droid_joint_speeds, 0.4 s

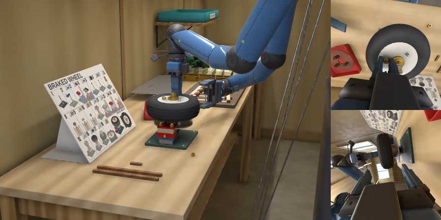R joints 47 1 63 80 -110 -27, 388 -243 129, 41 91 0, 0 0 -100, 88. L joints -37 24 83 0 -107 -152, 472 -86 178, 0 0 -100, 16 99 0, 20. Torso joints 817. Camera 179 1456 556, 21 -94 -28, -98 -21 -1

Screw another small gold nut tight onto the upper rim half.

[0.00, 0.00, 0.00, 0.00, 0.00, 0.00, 0.07, -0.01, 0.02, 0.12, -0.01, -0.13, 0.28, 0.80, 0.000]
